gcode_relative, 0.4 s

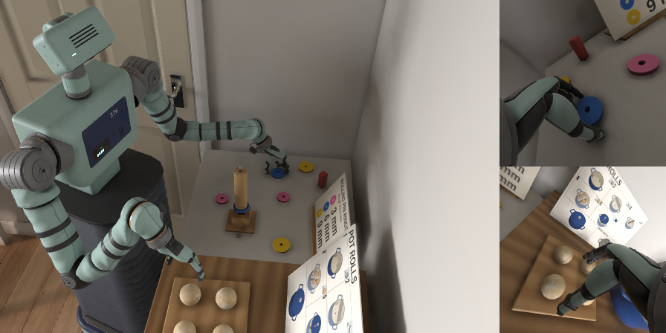R 426 -190 241, 0 0 -100, 100 0 0, 81, tips 13 -10 103, 18 89 104, 3 90 105. L 420 472 12, 11 -24 -97, -91 -42 0, 44, tips 13 0 104, 13 -77 105, 5 -37 62. Base. Camera 872 -745 1262, -31 66 -69, 90 43 0

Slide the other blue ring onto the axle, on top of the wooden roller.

T2 G91 G1 X0.1 Y0.2 Z0.7 A0.0 B0.0 C0.0 S33.9
T2 M100 (thumb) 0.4 -4.5 -0.1
T2 M100 (index) 0.2 4.0 -0.1
